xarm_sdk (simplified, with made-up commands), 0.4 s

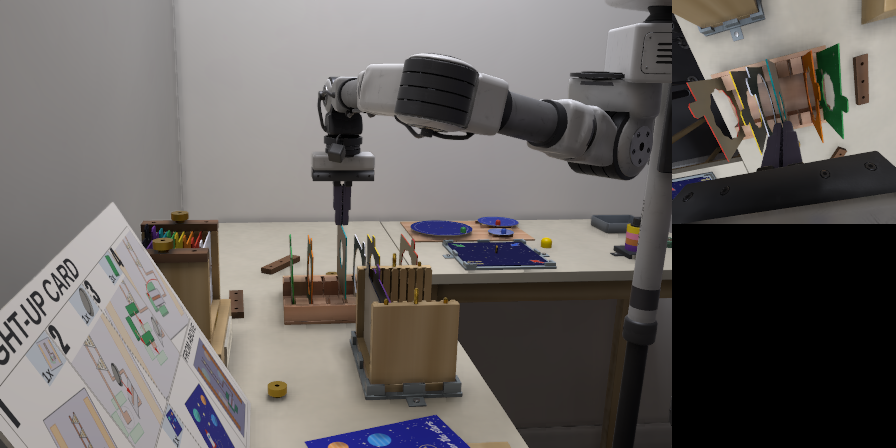R 677 -77 170, 1 0 -100, 96 28 0, 1. Base. Camera 455 1110 454, 19 -95 -24, -98 -19 1
arm.set_servo_cartesian([677.3, -77.2, 169.9, 179.7, 0.2, 106.4])
arm.set_gripper_position(10)
base.move(0.0, 0.0, 0.0)

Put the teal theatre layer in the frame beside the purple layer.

arm.set_servo_cartesian([677.5, -77.3, 262.2, 179.8, 0.2, 106.5])
arm.set_gripper_position(0)
base.move(-0.1, 0.0, 0.0)
